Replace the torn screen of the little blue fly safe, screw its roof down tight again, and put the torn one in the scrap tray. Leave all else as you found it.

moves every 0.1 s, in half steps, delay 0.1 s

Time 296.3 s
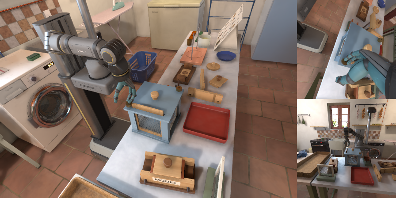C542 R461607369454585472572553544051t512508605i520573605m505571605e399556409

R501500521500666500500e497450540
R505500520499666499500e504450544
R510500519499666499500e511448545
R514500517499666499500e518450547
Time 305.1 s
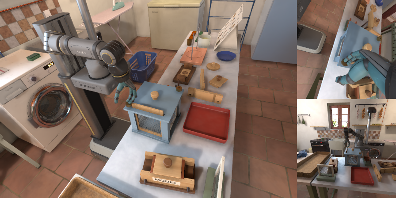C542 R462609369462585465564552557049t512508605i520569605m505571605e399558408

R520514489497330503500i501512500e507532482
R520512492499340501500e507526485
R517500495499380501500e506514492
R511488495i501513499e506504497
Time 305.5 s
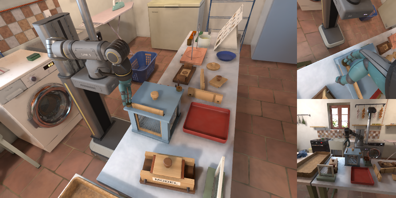C542 R466608367503585448496552585049t512508605i519569605m505571605e400563405

R506486494i501513499
R503488497497488500500
Ri501506499m500498500
R500496500i501499500m499496500
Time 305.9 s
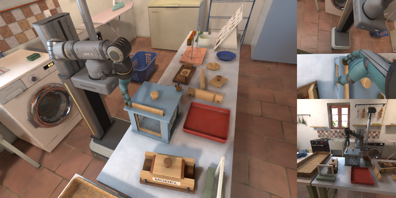C542 R468607366518585451471552580057t512508605i520580605m506575606e401563405

Ri500492501m499496500
R500500500500500500500i499490501
R497500500500528500500
R490502498500574500500
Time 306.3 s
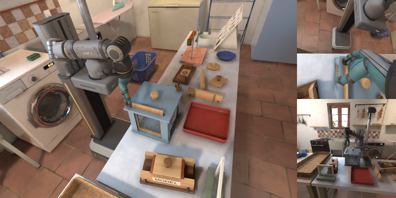C542 R468607366518585450470553579053t512508605i521575605m505572606e401563405

R484502498500620500500e497484508
R480502500500650500500e494480511
R480500505500662500500e491476514
R481500510500666500500e488470520
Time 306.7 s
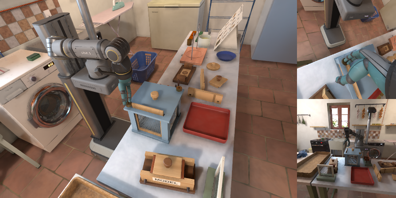C542 R465607366493585447511553584051t512508605i520571606m505571606e401561406

R486498514500666500500e488466522
R488500517500666500500e487462527
R493500518500666500500e488458531
R497500523500666500500e492454535
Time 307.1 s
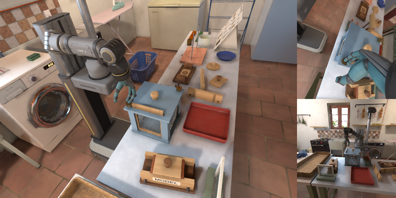C542 R461607369454585472572553544051t512508605i520571606m505571606e399556409

R501500521500666500500e498450541
R505500520500666500500e504450544
R510500519499666499500e511448545
R514500517499666499500e516450546
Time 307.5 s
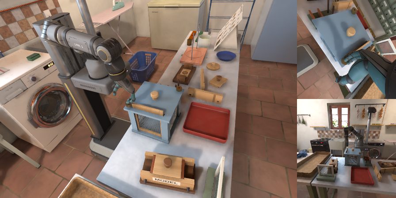C542 R460607374449584518579554472051t512508605i520571606m505571606e398549415

R518500513499666499500e523452547
R520500509499666499500e532458544
R523500503500666500500e536464540
R523498498500666500500e539470535
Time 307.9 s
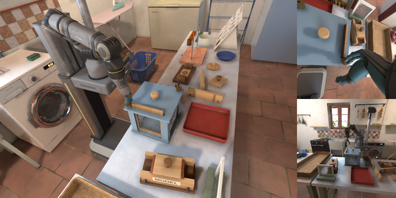C542 R464607377482585550528553420051t512508605i520571606m505571606e401541422

R523498495500666500500e539478526
R520498489499666501500e538484522
R517500486499666501500e537490515
R513500482499666501500e535494508
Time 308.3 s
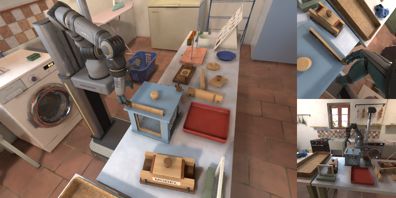C542 R468607377528585546456553428051t512508605i520571606m505571606e407537427

R510506485499640501500e528500500
R506520489499594501500
R500526497500520500500
R497522506500442500500
